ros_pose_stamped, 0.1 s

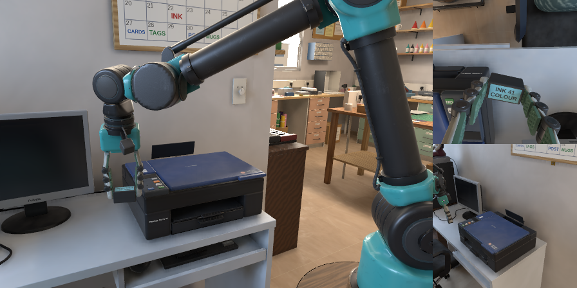R 653 399 176, 13 -4 -99, 29 96 0, 51. Camera -56 562 477, 83 -49 -26, -50 -86 2
pose: {position: {x: 0.6532, y: 0.3986, z: 0.1761}, orientation: {x: 0.145, y: 0.987, z: -0.012, w: 0.068}}
gripper: {position: 0.0508}

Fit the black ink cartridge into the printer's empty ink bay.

pose: {position: {x: 0.6642, y: 0.3931, z: 0.2238}, orientation: {x: 0.143, y: 0.987, z: -0.011, w: 0.069}}
gripper: {position: 0.0385}
